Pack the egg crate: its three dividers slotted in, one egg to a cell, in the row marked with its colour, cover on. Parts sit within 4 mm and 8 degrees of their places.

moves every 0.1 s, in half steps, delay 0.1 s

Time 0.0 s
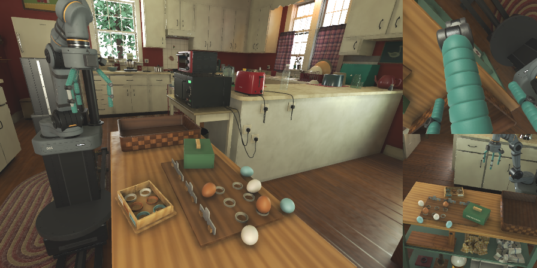C520 R399544422500600499409500460128e362501455

hold
R500494500e500494500
R500480500e500480500
R500466500e500466500
R500462500e500460500
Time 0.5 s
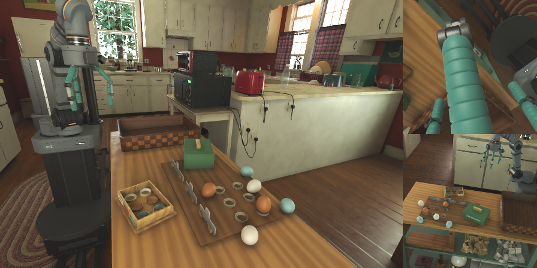C520 R399541422500600499408499460128e362500455

R500468500e500466500
R500482500e500482500
hold
hold
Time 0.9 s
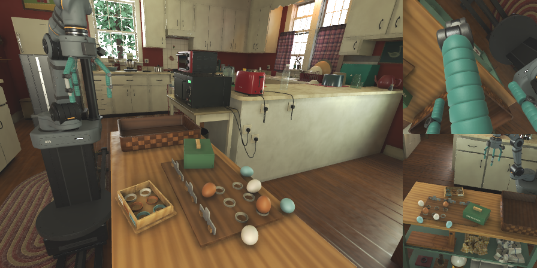C520 R399535422500600499408499460128e362493455

hold
B505500509
B516500525
B527500542
B534499551
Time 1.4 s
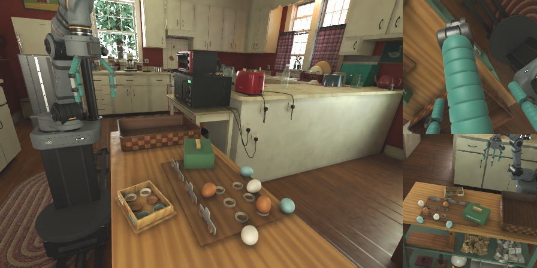C520 R405535423500600499411500455128e365493455

B533497549
B525497537
B512499518
hold
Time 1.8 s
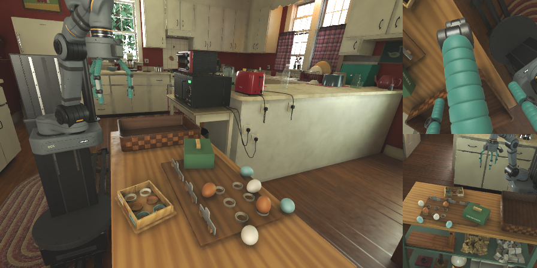C520 R419536424499600499417499444128e377493450

B499500500
B500500502
B502499503
B504499504
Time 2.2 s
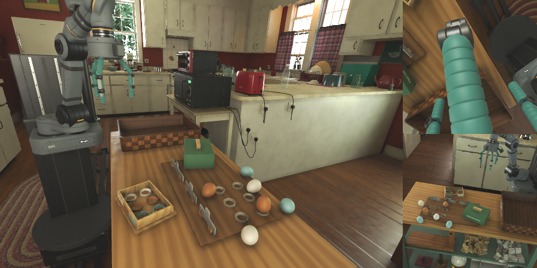C520 R420535425500600499417499444128e377493450

B505500506
B505499507
B505498508
B506499509
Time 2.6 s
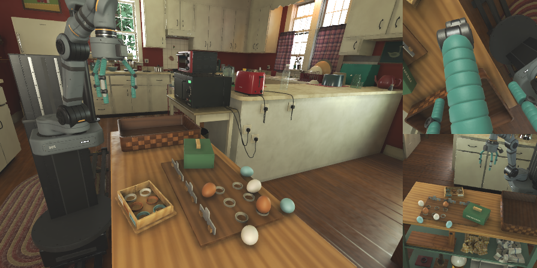C520 R422535425500600499418499442128e379493450

B507499509
B507498510
B508498511
B508499511
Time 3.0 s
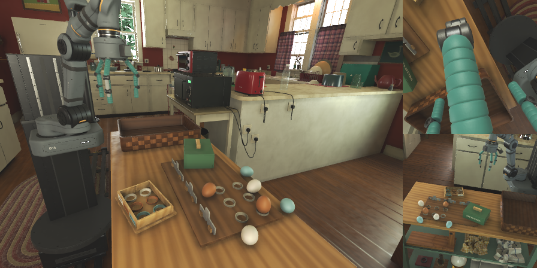C520 R424535425500600499420499440128e381493449

B508498512
B508498512
B509498512
B509497513
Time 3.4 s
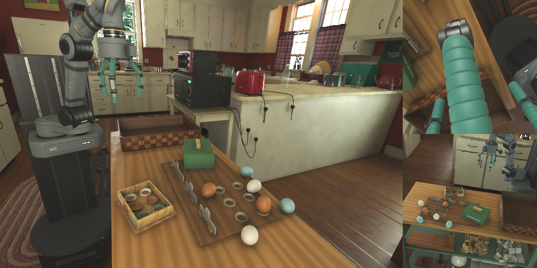C520 R428535426500600499422500437128e384493448

B509497513
B509498513
B510498512
B509497512
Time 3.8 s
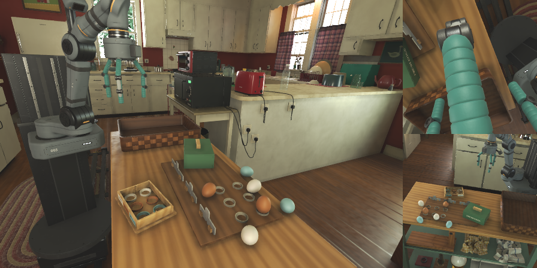C520 R432535426500600499425499434128e387493447

B509497512
B508497512
B508497512
B508498511
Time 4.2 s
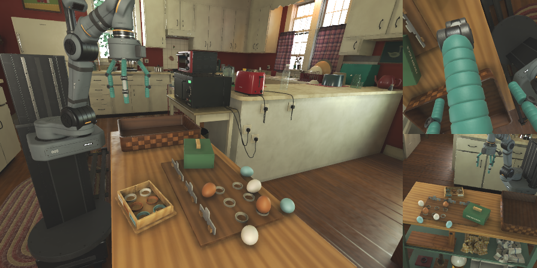C520 R435535427500600499427499432128e389493445

B508497510
B507497509
B506498508
B505498507
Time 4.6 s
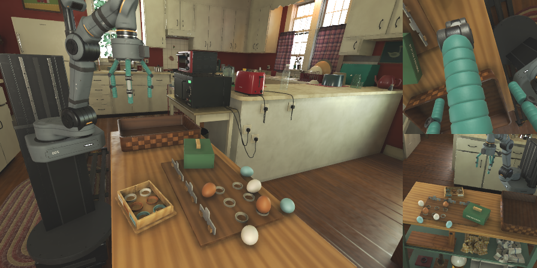C520 R438535427500600499429499429128e392493444

B505498507
B504498506
B503499505
B503499504
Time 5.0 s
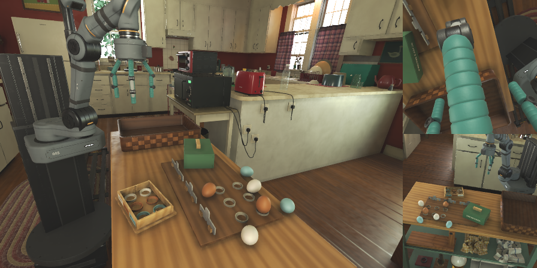C520 R440535427500600499431499428128e393493444

hold
B501500501
hold
hold
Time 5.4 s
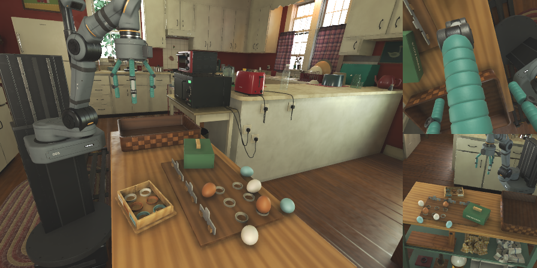C520 R441535427500600499431500428128e394493443

hold
hold
hold
hold
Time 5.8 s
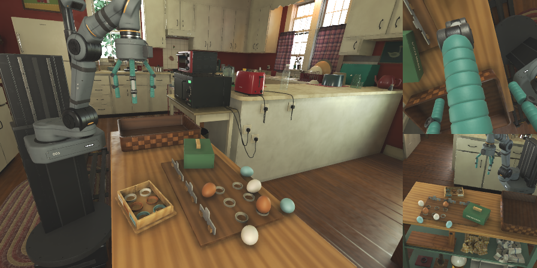C520 R441535427500600499431500428128e394493444

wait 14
R500498500
R500488500e500488500
R500474500e500472500
R500458500e502462499
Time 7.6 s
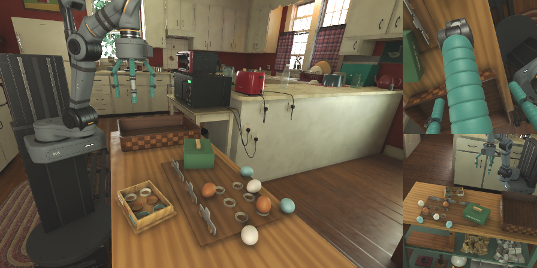C520 R441534427500600499431500428128e394492443

R500448500e508460494
R500448500e506460495
R500454500e505460496
R500460500e502460499
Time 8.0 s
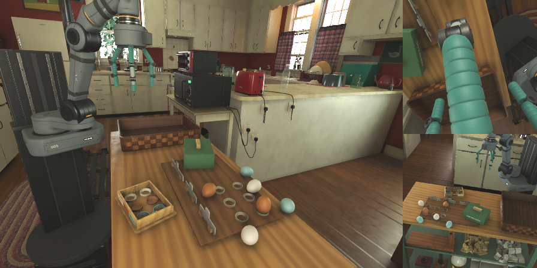C520 R440524427500600499431500428128e395484443

R502462499e498460501
R500460500e500458500
R500458500e500458500
R500460500e498458501
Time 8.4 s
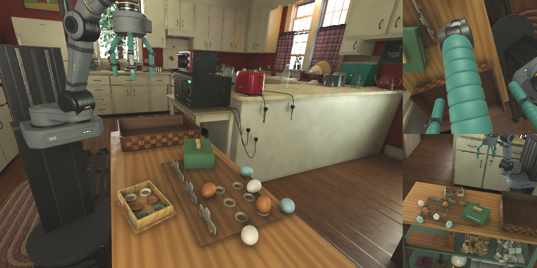C520 R440515427500600499431499428128e395475442

R500470500e492456506
R500484500e493470508
hold
hold
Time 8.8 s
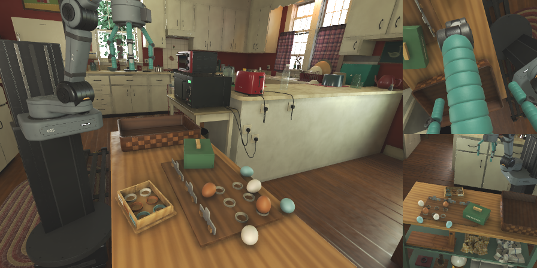C520 R440509427500600499431500428128e394467443

hold
hold
R500500500
B502499503
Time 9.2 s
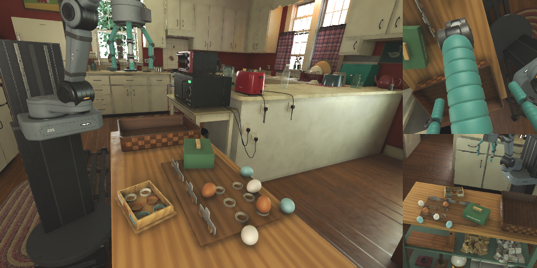C520 R440509427500600499431500428128e394467444

B506497509
B511495518
B516493526
B522491535
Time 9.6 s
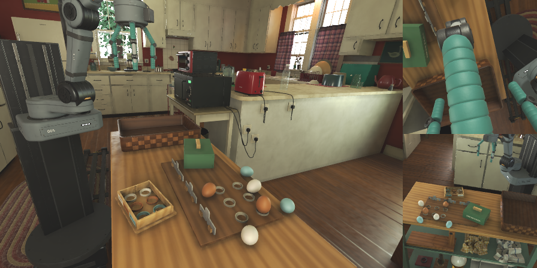C520 R442509428500600499433500426128e395467443

B527488542
B531483549
B536480556
B540476563
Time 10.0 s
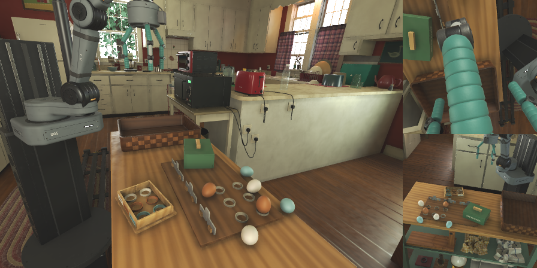C520 R452509432500600499444499417128e403467441

B542471568
B545467573
B546463576
B546457579
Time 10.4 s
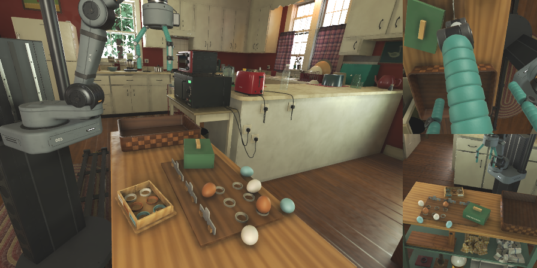C520 R464509437500600499463499407128e413467436

B545453581
B543450582
B539447582
B536445582
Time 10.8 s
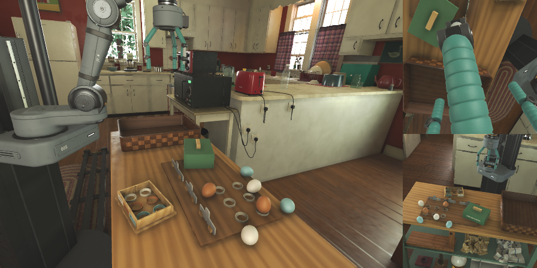C520 R470509441500600499487499401128e422467428

B532444581
B527444578
B523446575
B518449571
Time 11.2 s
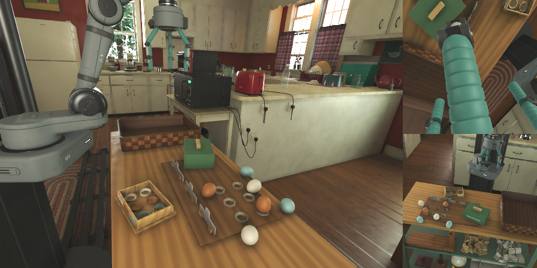C520 R470509443500600499511499401128e427467419

B513452566
B510456561
B507462554
B505467548
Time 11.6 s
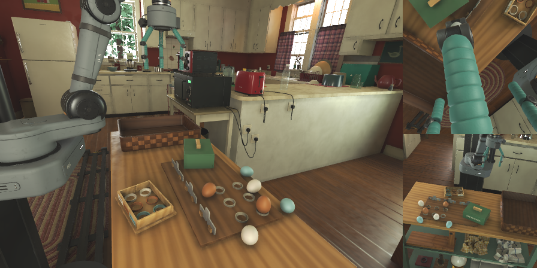C520 R464509443501600500530499405128e428467411

B503472540
B501478532
B500484524
B500490515
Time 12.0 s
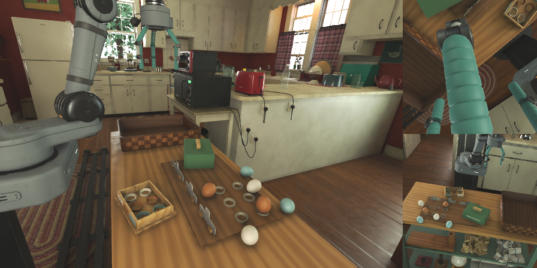C520 R459509443501600500540499409128e426467406

B500495507
hold
hold
hold
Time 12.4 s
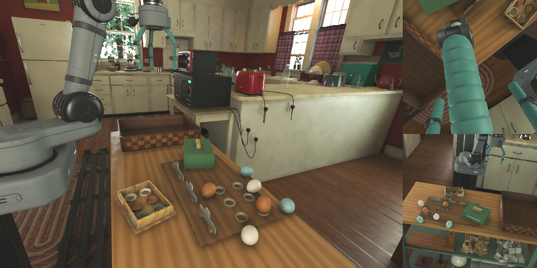C520 R458509443501600500542499409128e426467405

R502502499
R506510495497496499500
R515520490493492499500
R523532487491486500500e495502509
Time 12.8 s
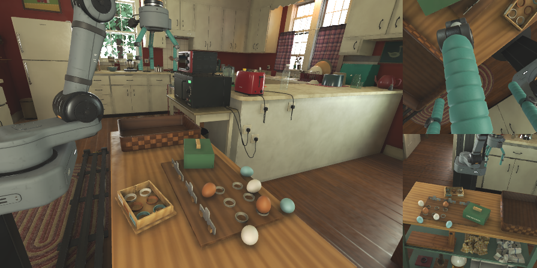C520 R459510442501600498544498410128e426467405

R530546483491482500500e489502510
R531556481491480500500e488502508
R532564478492478502500e489502505
R530572479496478502500e487500504
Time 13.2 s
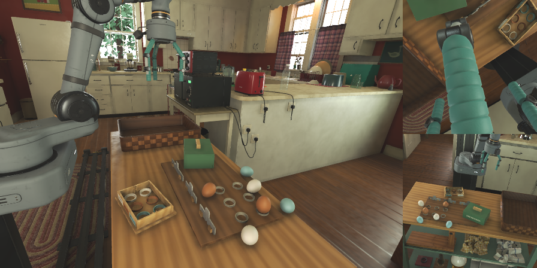C520 R465521438501600491556492417128e425467407

R525578479499478503500e483500502
R517580481503480501500e482502500
R512578483507484501500e481502498
R508574485509488500500e482502495
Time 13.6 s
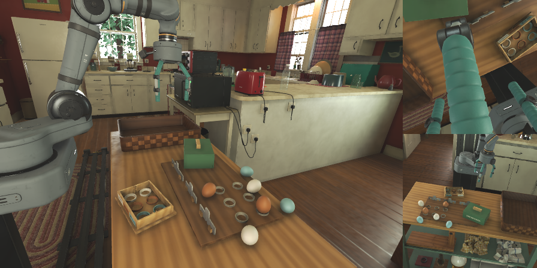C520 R470538434499600491569494427128e422468407

R504566485508492498500e484500494
R500556487508496498500e484500494
R499544489508498498500e487500495
R499530494505498497500
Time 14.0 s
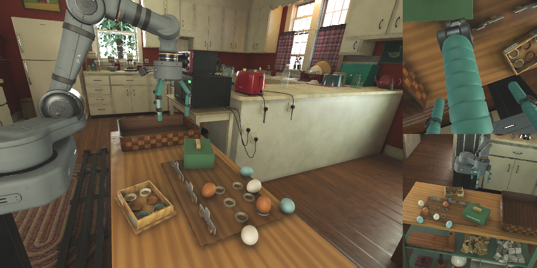C520 R471552431499600498572499431128e419468407

R500516496
R499504498502500499500
R500500500
hold
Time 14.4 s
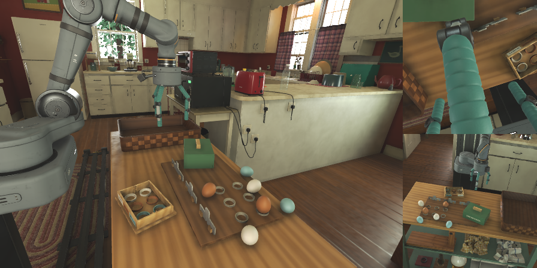C520 R470555430500600500573500431128e418468406

hold
R503510496500498500488
R505520493500498500475
R507524492500498500500
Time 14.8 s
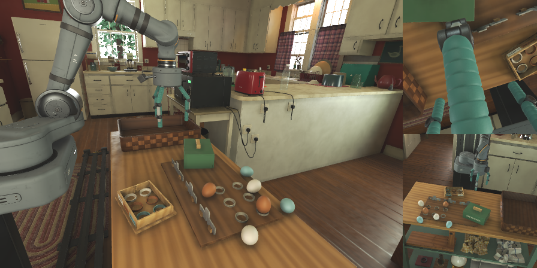C520 R471557430500600500573500432125e419468406

R507524492500498500468
R507524492499498498500
R507524492499498498472
R508524494500496500500
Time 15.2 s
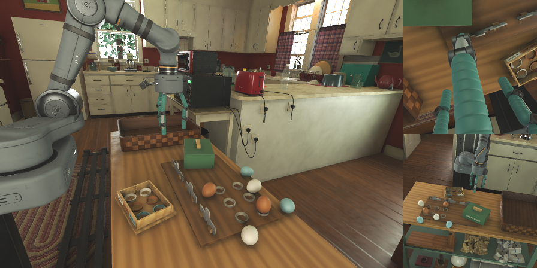C520 R472562428500600500574500433091e421469406

R508522494500496500477
R507524492
R507524492500498500481
R507522492
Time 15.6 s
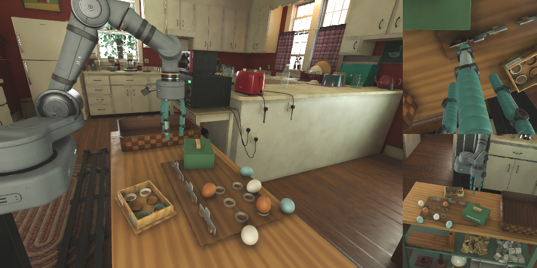C520 R474567426500600500576500435063e423470407

R507522492500498500478
R505524493500496500500
R505524493499496498481
R507524492
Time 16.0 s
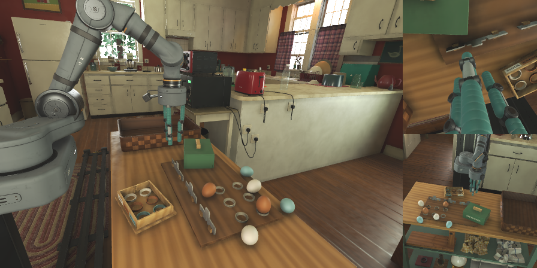C520 R475572425500600500577500437037e426471407

R507528492500498500500
R512546488500496500500
R517560485500494500500
R514558487500492500500
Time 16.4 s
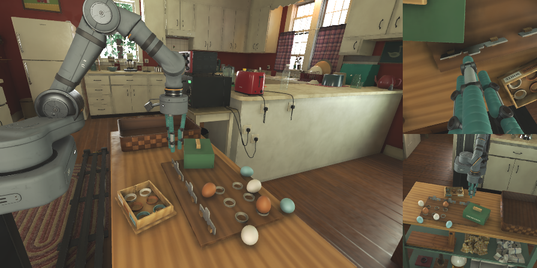C520 R478581423500600499579500439026e430473407

R509546491
R503524496
hold
hold
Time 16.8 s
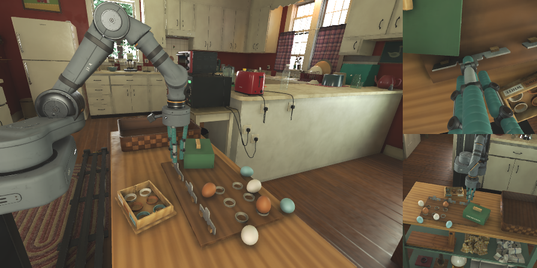C520 R479589421500600500581500441026e436477408

R500500500
hold
hold
R501520497500498500500
R500538496500498500497
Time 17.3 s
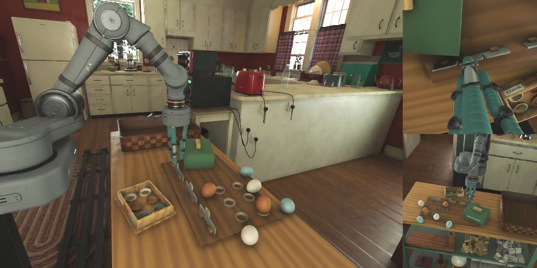C520 R479589421500600500581500441026e436477408

R502544495
R502536495
R501522497
R499510498
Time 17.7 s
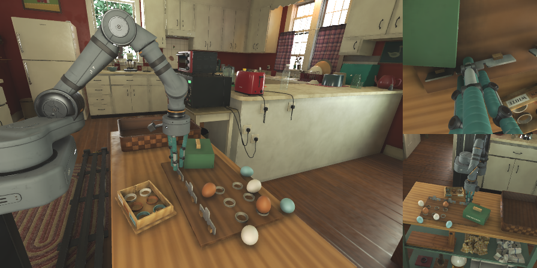C520 R480598420500600500581500442023e441481409

hold
hold
hold
R500500500500500500477
hold
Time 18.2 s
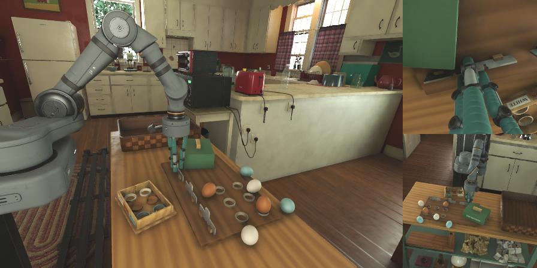C520 R479598420500600500581500442023e441481409

hold
hold
hold
hold
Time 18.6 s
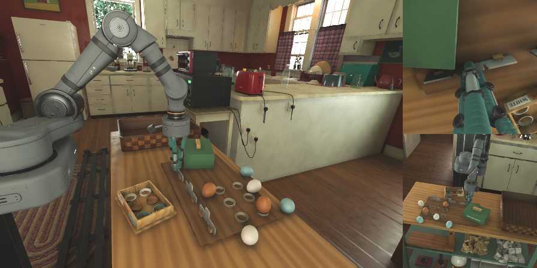C520 R479598420500600500581500442009e441481409

hold
hold
hold
hold
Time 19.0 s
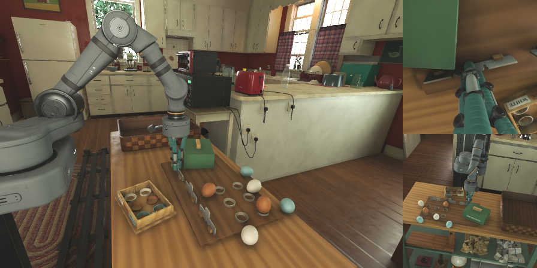C520 R479598420500600500581500442007e441481409

hold
hold
hold
hold
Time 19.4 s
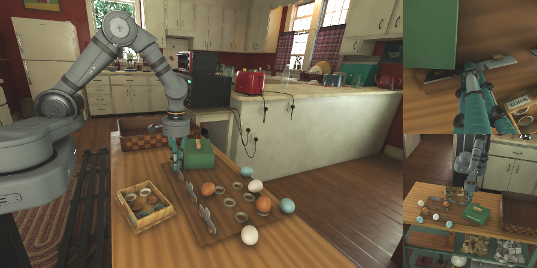C520 R480598420500600500581500442007e441481409

hold
R500478500500498500500
R499454498
R495428489500494500500
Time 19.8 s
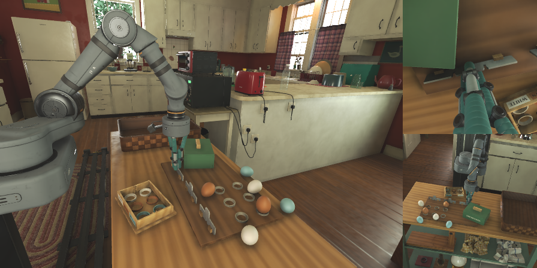C520 R480597420500600500581500442007e440480409

R491410476500492500500
R483408455500490500500
R476416436501490502500
R467434418499490503500
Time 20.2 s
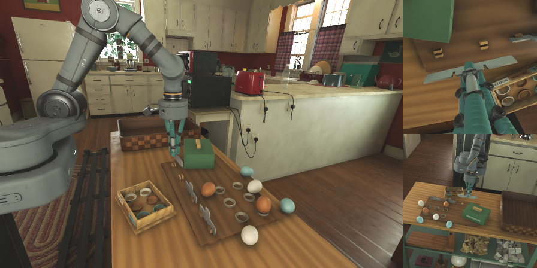C520 R477579415501600500584499446007e430471403

R464454406499490503500
R460476399498490501500
R461496397498490501500
R462520398497490504500
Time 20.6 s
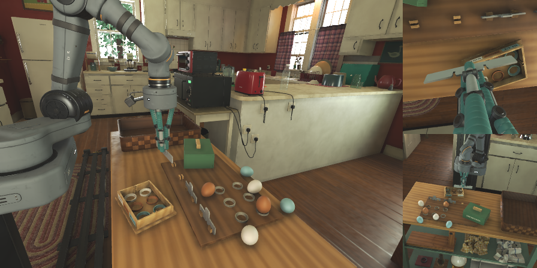C520 R470568396502600501588499453007e417465394

R465542404497490504500
R471566421496490502500e527508478
R477582442498490501500e544514477
R484578466497492499500e547522473
